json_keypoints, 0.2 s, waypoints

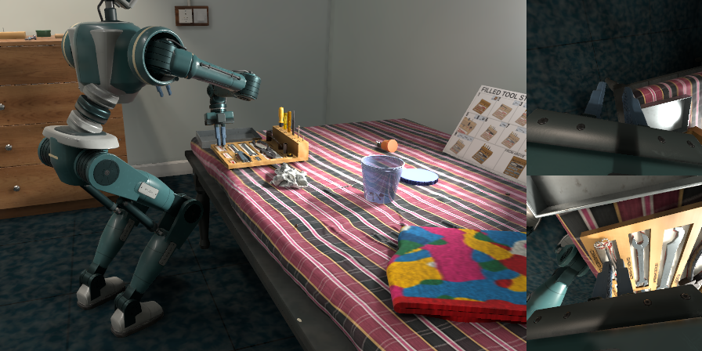R 396 -117 44, -15 -25 -96, 87 -50 -1, 9. L 459 314 182, 34 0 -94, 60 -77 22, 28. Base. Camera -864 -1469 575, 70 63 -34, 67 -75 0
{"right": {"points": [414.3, -86.4, 158.2, 383.4, -109.7, 43.7, 408.4, -123.9, 43.5]}, "left": {"points": [418.0, 313.4, 294.6, 473.8, 295.1, 187.1, 444.7, 332.5, 176.6]}, "base": [0.0, 0.0, 0.000]}

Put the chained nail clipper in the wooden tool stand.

{"right": {"points": [412.6, -87.8, 156.2, 385.3, -113.2, 41.7, 403.0, -123.3, 41.5]}, "left": {"points": [418.0, 313.3, 294.6, 473.8, 295.0, 187.2, 444.8, 332.4, 176.7]}}
